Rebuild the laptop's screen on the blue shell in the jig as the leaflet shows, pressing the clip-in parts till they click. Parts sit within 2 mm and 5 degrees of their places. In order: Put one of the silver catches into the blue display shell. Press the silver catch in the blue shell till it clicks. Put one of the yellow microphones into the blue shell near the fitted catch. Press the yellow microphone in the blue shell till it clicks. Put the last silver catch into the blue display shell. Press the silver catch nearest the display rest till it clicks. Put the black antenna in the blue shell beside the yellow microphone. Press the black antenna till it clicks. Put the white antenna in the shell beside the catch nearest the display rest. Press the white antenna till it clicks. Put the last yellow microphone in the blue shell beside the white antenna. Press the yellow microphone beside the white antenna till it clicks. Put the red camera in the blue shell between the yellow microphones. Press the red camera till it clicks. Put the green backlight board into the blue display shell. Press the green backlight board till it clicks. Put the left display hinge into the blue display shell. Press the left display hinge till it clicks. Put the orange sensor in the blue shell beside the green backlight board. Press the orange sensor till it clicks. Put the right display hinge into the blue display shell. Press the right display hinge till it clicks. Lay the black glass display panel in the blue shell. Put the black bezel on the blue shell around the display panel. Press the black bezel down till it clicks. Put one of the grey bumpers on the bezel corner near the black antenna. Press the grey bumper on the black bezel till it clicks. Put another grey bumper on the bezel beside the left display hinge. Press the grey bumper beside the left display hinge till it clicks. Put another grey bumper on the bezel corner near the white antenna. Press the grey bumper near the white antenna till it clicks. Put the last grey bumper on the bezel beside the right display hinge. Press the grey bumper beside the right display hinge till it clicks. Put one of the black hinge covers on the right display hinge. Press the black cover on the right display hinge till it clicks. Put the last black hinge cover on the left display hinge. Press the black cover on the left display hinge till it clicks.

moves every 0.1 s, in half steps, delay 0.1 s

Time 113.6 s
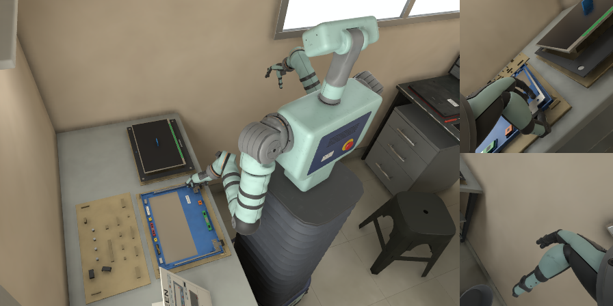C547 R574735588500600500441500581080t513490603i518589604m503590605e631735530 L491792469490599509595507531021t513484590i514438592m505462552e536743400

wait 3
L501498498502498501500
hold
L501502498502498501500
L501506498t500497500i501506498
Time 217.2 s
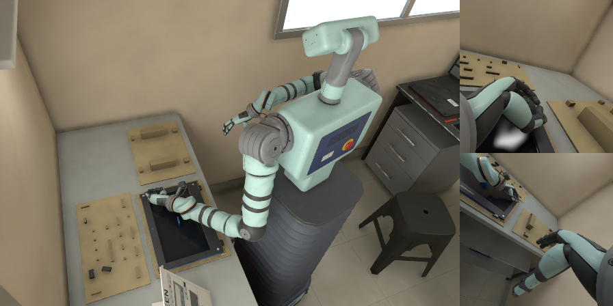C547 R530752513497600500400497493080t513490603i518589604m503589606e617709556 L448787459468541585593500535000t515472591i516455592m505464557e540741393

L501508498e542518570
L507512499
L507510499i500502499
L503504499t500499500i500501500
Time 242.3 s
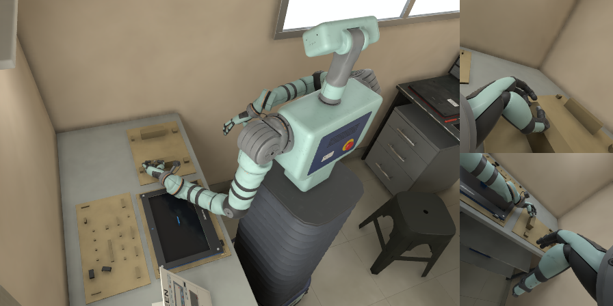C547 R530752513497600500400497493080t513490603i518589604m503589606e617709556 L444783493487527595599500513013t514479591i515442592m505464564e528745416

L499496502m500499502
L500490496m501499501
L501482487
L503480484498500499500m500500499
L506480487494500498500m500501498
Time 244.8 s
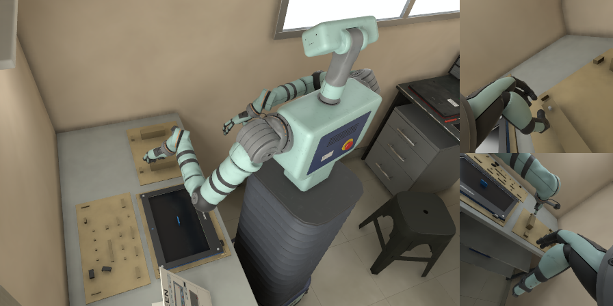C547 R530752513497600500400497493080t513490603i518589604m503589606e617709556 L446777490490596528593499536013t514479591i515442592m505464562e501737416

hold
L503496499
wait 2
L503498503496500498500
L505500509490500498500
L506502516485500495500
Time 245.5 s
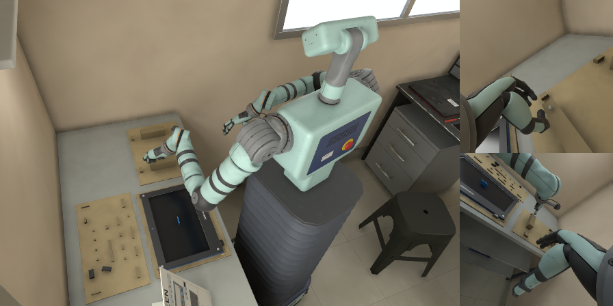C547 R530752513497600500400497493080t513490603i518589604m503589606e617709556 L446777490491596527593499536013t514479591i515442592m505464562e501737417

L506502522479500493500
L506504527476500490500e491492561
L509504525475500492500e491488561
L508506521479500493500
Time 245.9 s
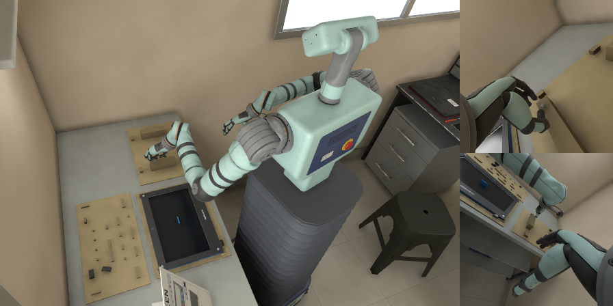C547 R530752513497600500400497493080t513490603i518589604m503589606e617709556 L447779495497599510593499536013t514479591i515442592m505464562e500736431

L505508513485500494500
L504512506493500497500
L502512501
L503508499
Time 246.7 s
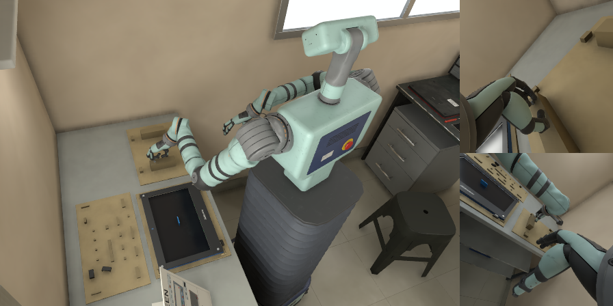C547 R530752513497600500400497493080t513490603i518589604m503589606e617709556 L448783497500600500593500536013t514479591i515442592m505464562e500735436

hold
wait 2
L504500495
L505502493
L505500493
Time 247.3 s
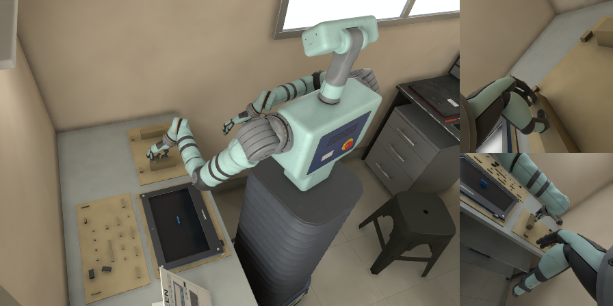C547 R530752513497600500400497493080t513490603i518589604m503589606e617709556 L448784497500600500593500536013t514479591i515442592m505464562e500735436

L504498491
L504498491
L504496491
L503496493
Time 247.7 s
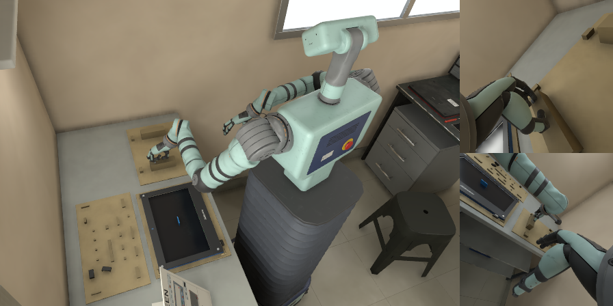C547 R530752513497600500400497493080t513490603i518589604m503589606e617709556 L449784495500600500593500536013t514479591i515442592m505464562e501736434

L505496493
hold
hold
L501488498
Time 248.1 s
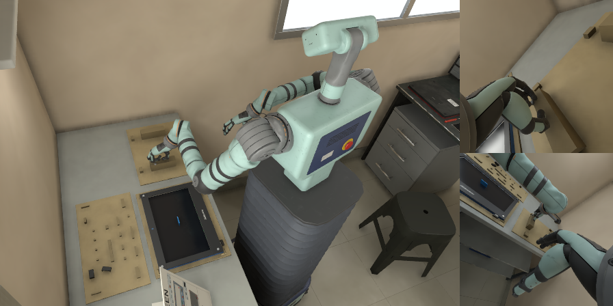C547 R530752513497600500400497493080t513490603i518589604m503589606e617709556 L449784494500600500593500536013t514479591i515442592m505464562e501736433

L498478495
L492478483
L488482473t500497500i500504500
L488488473t500499499i500502499
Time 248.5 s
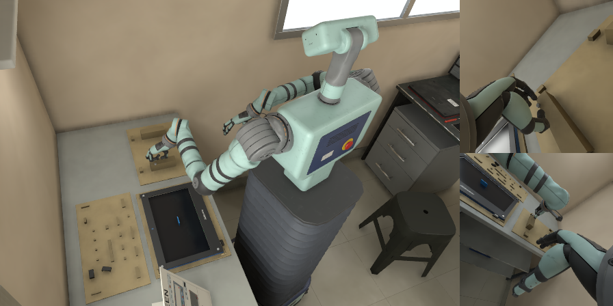C547 R530752513497600500400497493080t513490603i518589604m503589606e617709556 L448780492500600500593500536013t514479591i515443592m505464562e501736432

L491492481t500497499i500503498m500500498
L498496490t500496500i500503500m500500501
Lt500499500i500502500m500499500
Li500502500m500500498
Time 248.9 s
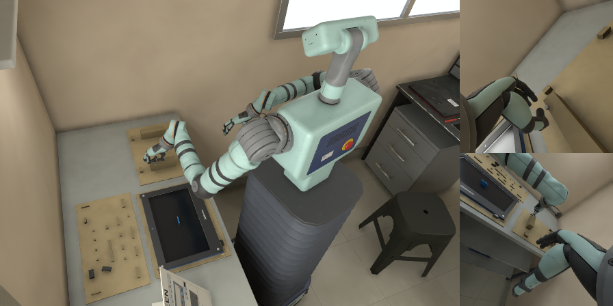C547 R530752513497600500400497493080t513490603i518589604m503589606e617709556 L446779488500600500593500536008t514475590i515446591m505464562e501736429

Lt501500500i500501500m500500501
Lt500499499i500502499m500501500
Lt500501500i500500501m500500501
Lt500498499i500502499m500500499
Lt500499501i500500501m500500501
Lt500499500i500502499m500499500
Lt500499501i500499501m500500501
Li500499500
L502498501
L501506503
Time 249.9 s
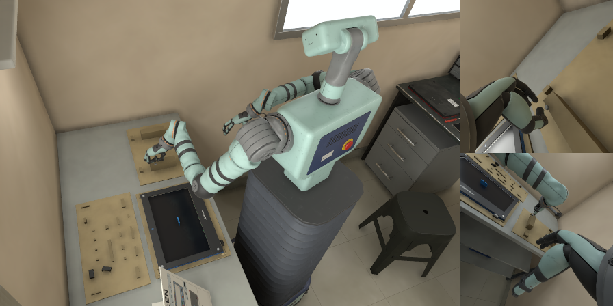C547 R530752513497600500400497493080t513490603i518589604m503589606e617709556 L446779489500600500593500536005t515474591i515448592m505464562e501736429

L498514506
L498516504e489494504
L502514501t500498500i500503500e490496502
L503508499t500496500i501505500
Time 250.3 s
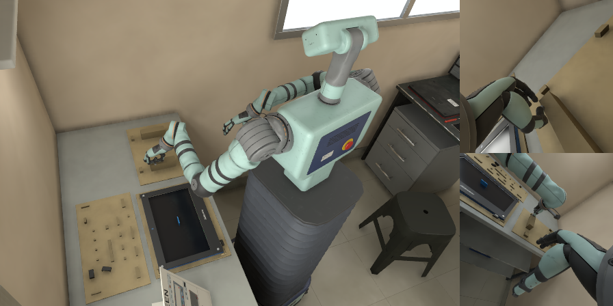C547 R530752513497600500400497493080t513490603i518589604m503589606e617709556 L446782490500600500593500536005t515473591i515447592m505464562e500736430

L502502501t500496500
L501500498t500497500i501505500
Lt500497500i500505500
Lt500501499i500501499
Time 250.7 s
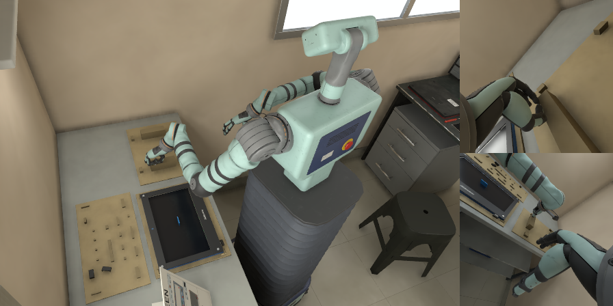C547 R530752513497600500400497493080t513490603i518589604m503589606e617709556 L445784490500600500593500536000t515470591i516452592m505464562e499735430

Lt500499498i500502498m500500499
Lm500500498
Lt500497499i500503499m500500497
Li500502499m500500497
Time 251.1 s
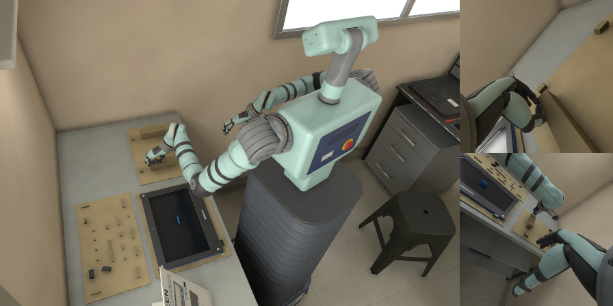C547 R530752513497600500400497493080t513490603i518589604m503589606e617709556 L445784490500600500593500536000t515471590i516453591m505464561e499735430

hold
L504494500m500500498
L508486497
L517478492
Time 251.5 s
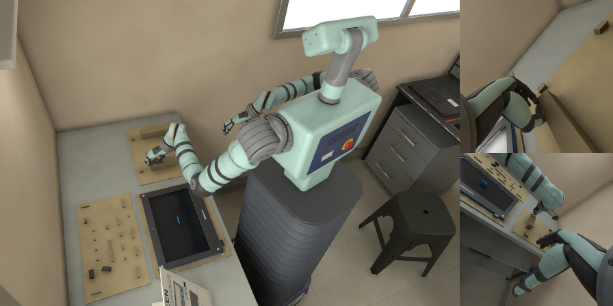C547 R530752513497600500400497493080t513490603i518589604m503589606e617709556 L446784490500600500593500536000t515470591i515453592m505464558e499735430

L540480483
L565486471
L581492463
L587496459e561524459
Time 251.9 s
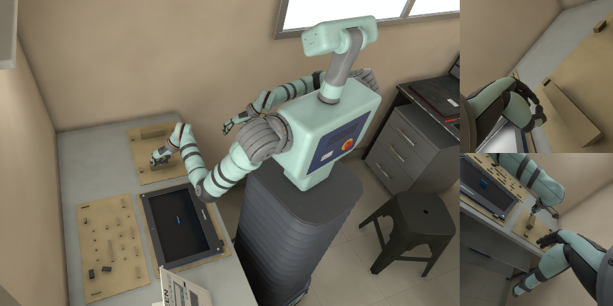C547 R530752513497600500400497493080t513490603i518589604m503589606e617709556 L454781486500600501593500536000t515470591i515453592m505464558e506739425

L590498458e562518457
L591500461e566516459
L587500461e565510461
L581504463e558506462
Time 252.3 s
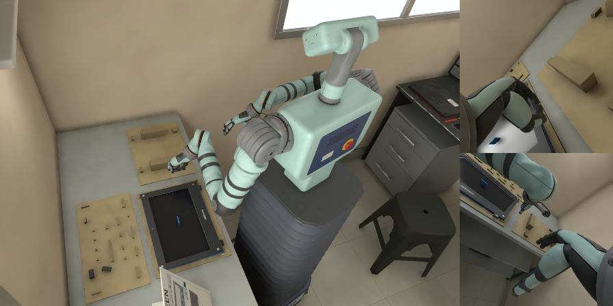C547 R530752513497600500400497493080t513490603i518589604m503589606e617709556 L475780476500600501593500536000t515470591i515453592m505464558e524744413

L562518472e538502468
L538534482e516500479
L517532492e502498490
L503522497e497498497
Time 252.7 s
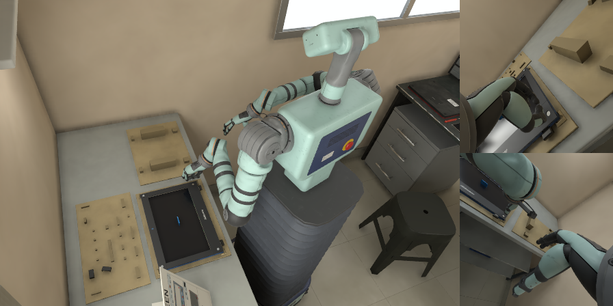C547 R530752513497600500400497493080t513490603i518589604m503589606e617709556 L486785471500600500593500536000t515470591i515453592m505464558e529744408

L501510498e496498500
hold
hold
hold
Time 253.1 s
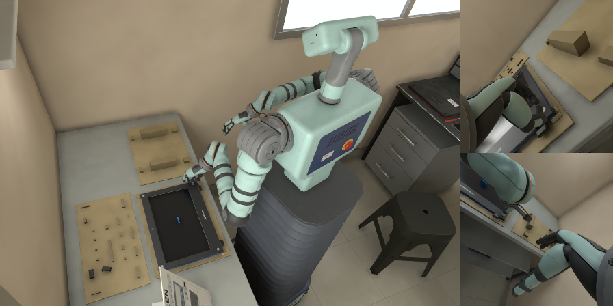C547 R530752513497600500400497493080t513490603i518589604m503589606e617709556 L487788471500600500593500536000t515470591i515453592m505464558e528744407

hold
hold
L502502501
L502508501
L503508499
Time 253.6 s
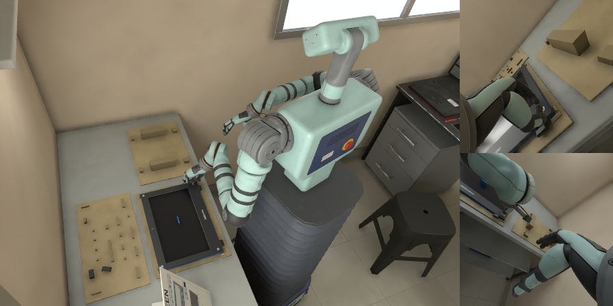C547 R530752513497600500400497493080t513490603i518589604m503589606e617709556 L487789471500600500593500536000t515470591i515453592m505464558e528744407

L503506499t500498499i500502499
L501504498t500499500i500501500
Lt500501500i500499500
Lt500502500i500498500
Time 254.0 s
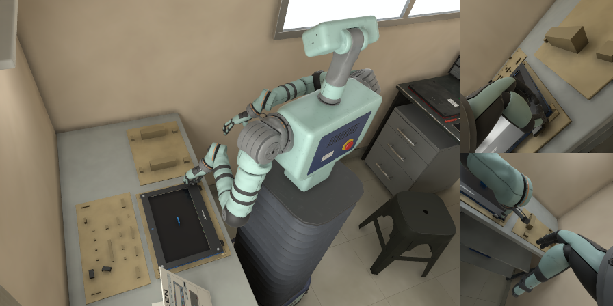C547 R530752513497600500400497493080t513490603i518589604m503589606e617709556 L487791471500600500593500536000t514470591i515453592m505464558e528744407

L503498499t500503500i500497500
Lt500503500i499495500m500500502
Lm500500503
L501494498m500500504
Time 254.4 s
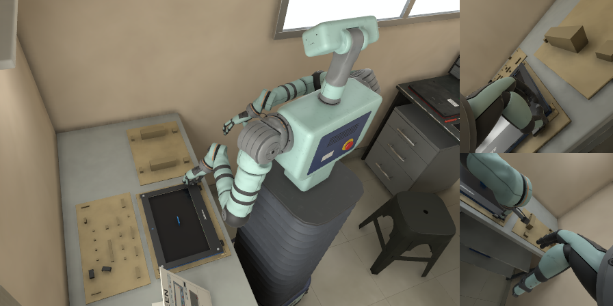C547 R530752513497600500400497493080t513490603i518589604m503589606e617709556 L487791471500600500593500536004t514473591i515449592m505464559e528744407

L503486499
L507480499
L516486498
L524496500
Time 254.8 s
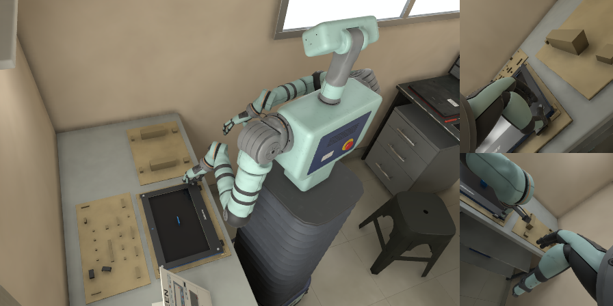C547 R530752513497600500400497493080t513490603i518589604m503589606e617709556 L488788471500600500593500536006t514474591i515447592m505464562e529744407

L520504500
L509510500
L501512498
L499510497e489500500
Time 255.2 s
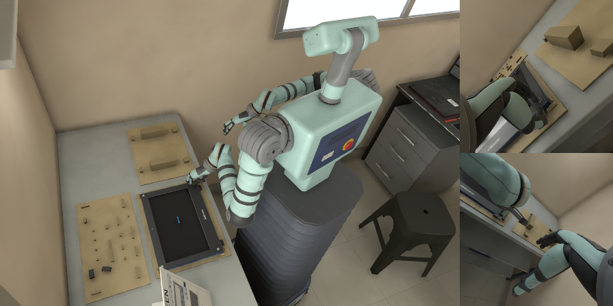C547 R530752513497600500400497493080t513490603i518589604m503589606e617709556 L491790471500600500593500536006t514474591i515448591m505464562e531744407

L501510498e489500500
L503512499
Li499498503
L502510501499500497500
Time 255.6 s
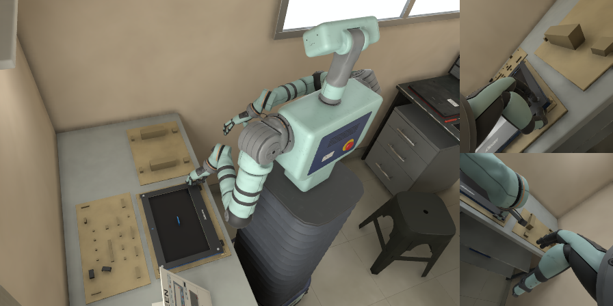C547 R531752513497600500400497493080t513490603i518589604m503589606e617709556 L491791471499600500593501536005t514474591i515449589m505464562e530744407

Li499498504
hold
Li499497505
L502506501
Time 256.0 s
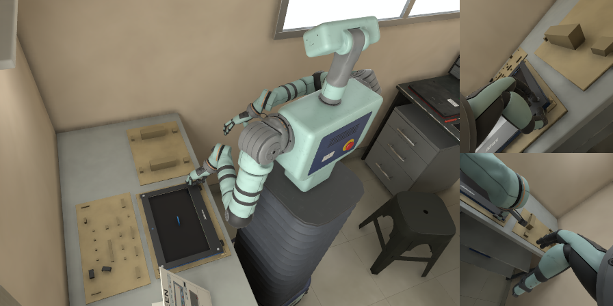C547 R531752513497600500400497493080t513490603i518589604m503589606e617709556 L491791471499600500593501536005t514474591i515449589m505464562e530744407

L503494499i499496506
L498482495t500503500i498493505
L479472473i499493503
L459468448t500502500i500497499e480488455
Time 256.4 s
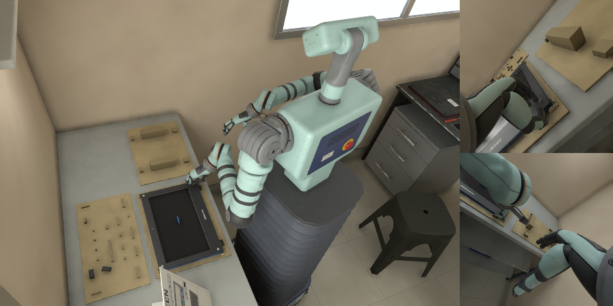C547 R530752513497600500400497493080t513490603i518589604m503589606e617709556 L490788470500600500593500536009t514475591i514444595m505464562e531744407

L448480428i500501497e466478437
L441492420i500502497e461472429
L437498418e459466428
L435498418500502500500i500501499e459460428
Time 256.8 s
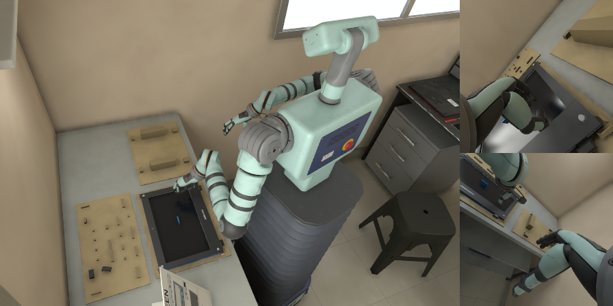C547 R530752513497600500400497493080t513490603i518589604m503589606e617709556 L478785455500600500593500536010t514477591i514444592m505464562e524740394

L437496418e462454431
L439496419e462450436
L439496419e464448441
L437498418e467446444
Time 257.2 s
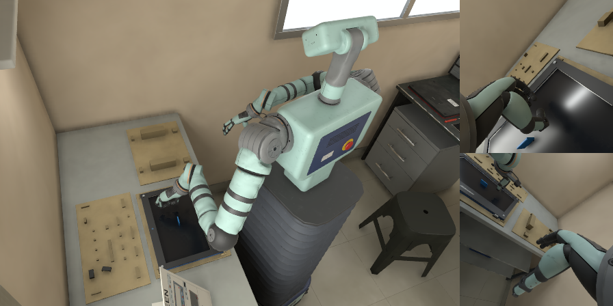C547 R530752513497600500400497493080t513490603i518589604m503589606e617709556 L463785437501600500594499535010t514477591i514444592m505464562e516730379

L437496418e470444452
L439496419499502502500e473442458
L439496419e475444463
L439496419e476450470
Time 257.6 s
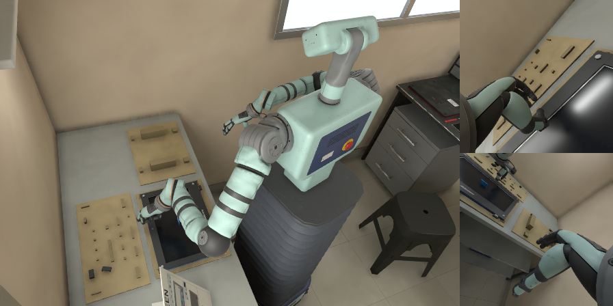C547 R530752513497600500400497493080t513490603i518589604m503589606e617709556 L447786416501600500594500534010t514477591i514444592m505464562e507714366

L439496419e478454475
L439496419e477456482
L439496419
L439496419
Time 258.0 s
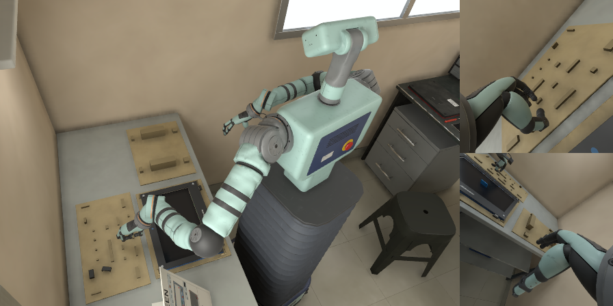C547 R530752513497600500400497493080t513490603i518589604m503589606e617709556 L433786399501600500594499534010t514477591i514444592m505464562e502705361

L439496419500502500500
L438496421
L440496422
L443496425e464482517
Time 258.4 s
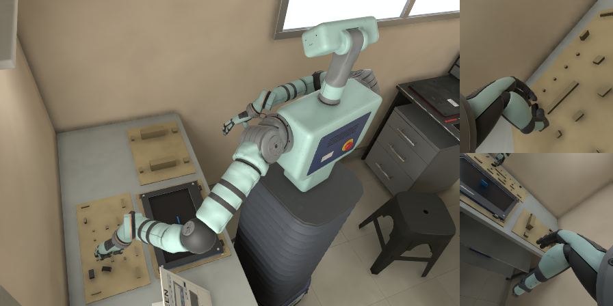C547 R530752513497600500400497493080t513490603i518589604m503589606e617709556 L419786381501600501594499533010t514477591i514444592m505464562e496699362

L452498436
L461498448
L475502467499500502500
L486504481
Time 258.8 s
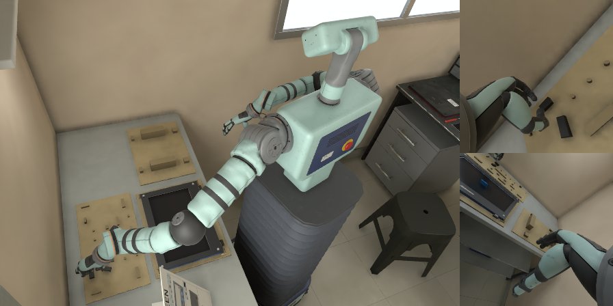C547 R530752513497600500400497493080t513490603i518589604m503589606e617709556 L410786370501600501594499533010t514477591i514444592m505464562e491697366

L497502492
hold
hold
hold
hold
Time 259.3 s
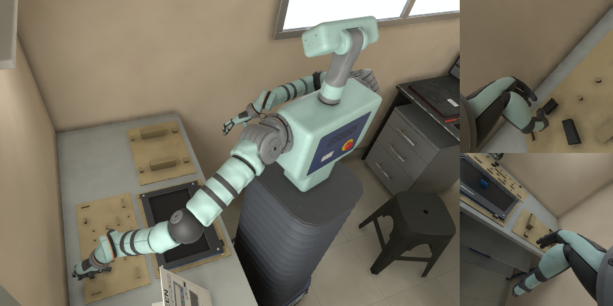C547 R530752513497600500400497493080t513490603i518589604m503589606e617709556 L409787368500600500594499533010t514477591i514444592m505464562e490699367

hold
L504498502
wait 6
L500504509500498500500
L499512517500496500500
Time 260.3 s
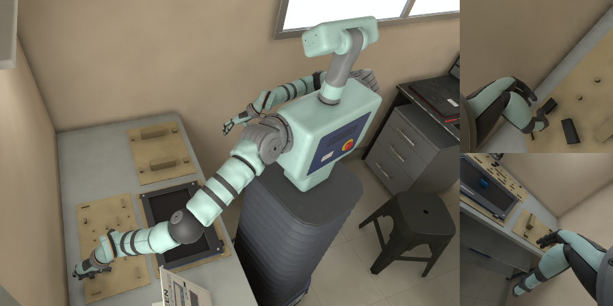C547 R530752513497600500400497493080t513490603i518589604m503589606e617709556 L409787369500600500594500533010t514477591i514444592m505464562e490700368

L501516513
L501514507500498500500t500498500i500503500
L503508503t500496500i500505500
L503502499
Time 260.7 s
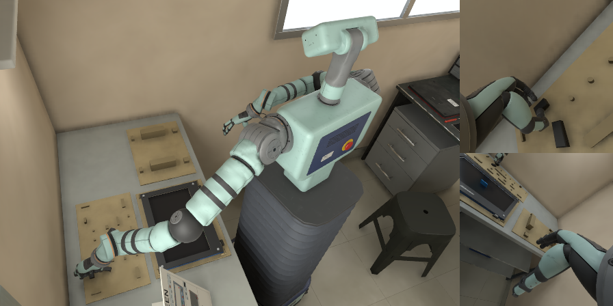C547 R530752513497600500400497493080t513490603i518589604m503589606e617709556 L409791371501600500594499535009t514476591i514445592m505464562e489703370

L503498499t500497500i500505500
Li500505500
Lt500501499i500501499
Lt500499498i500502498m500500498
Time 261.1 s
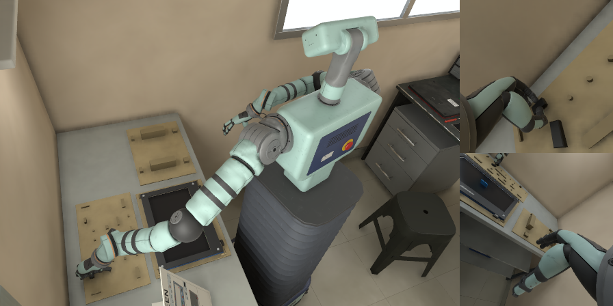C547 R530752513497600500400497493080t513490603i518589604m503589606e617709556 L409792371501600500594499535004t514473591i515450592m505464562e489703371

Lm500500497
Lt501497499i501503499
Lm500500497
hold
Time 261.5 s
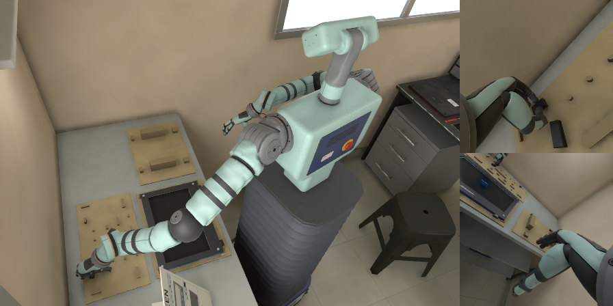C547 R530752513497600500400497493080t513490603i518589604m503589606e617709556 L409792371501600500594499535004t514474590i515450591m506464559e489703371

L502494501i500503499m500500498
L502482501m500500498
L506466502t500496499m500499498
L522456520
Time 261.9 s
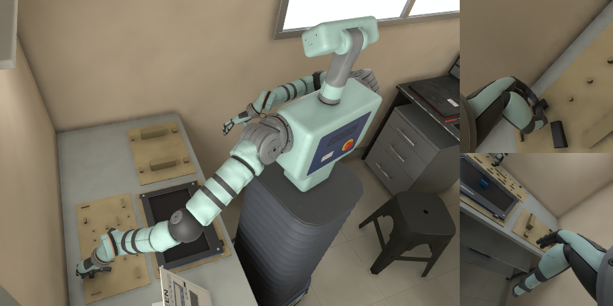C547 R530752513497600500400497493080t513490603i518589604m503589606e617709556 L409790371501600500594499535004t515474590i515451591m506464557e490702370

L541454542
L559470560
L570488574502498501500
L573496579
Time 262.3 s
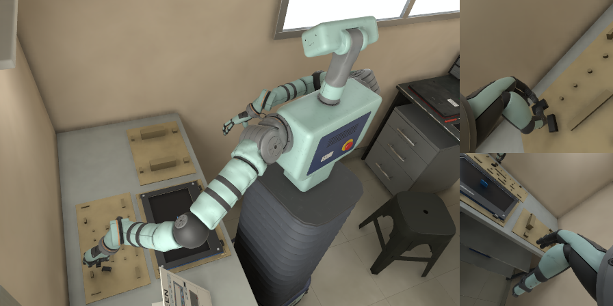C547 R530752513497600500400497493080t513490603i518589604m503589606e617709556 L416783379500600500594500535004t514473590i515451591m506463555e494696363

L572498581503498499500e525518491
L572498581e520522498
L573498579e523532503
L573498579503498499500e525540508
